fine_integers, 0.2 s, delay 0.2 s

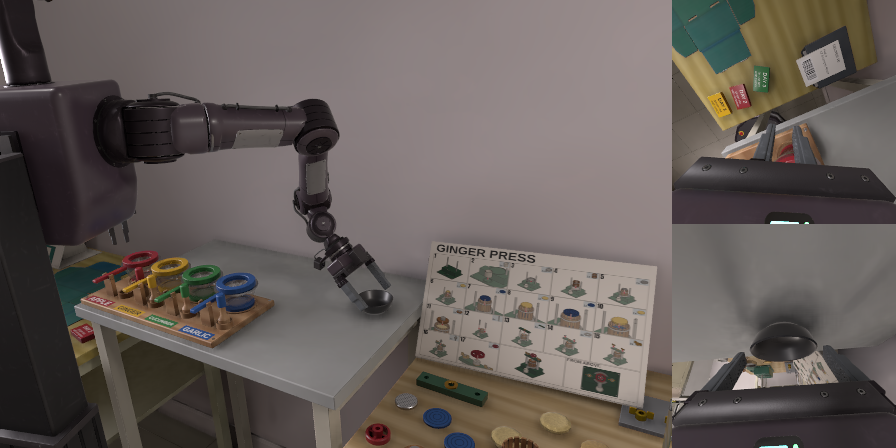R 385 -536 41, -20 -64 -74, 95 -30 0, 110. L 502 243 112, 0 0 -100, 68 -74 0, 24. Base. Camera -748 -776 636, 91 26 -33, 25 -97 -7
38508,-53578,4104,20909,15289,-8020,11000,50220,24331,11228,-29265,-11377,72,2369,0,0,0

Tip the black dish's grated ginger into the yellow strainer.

36074,-52681,10523,21794,15961,-6809,11000,50157,24332,11257,-29266,-11376,59,2369,6,0,2
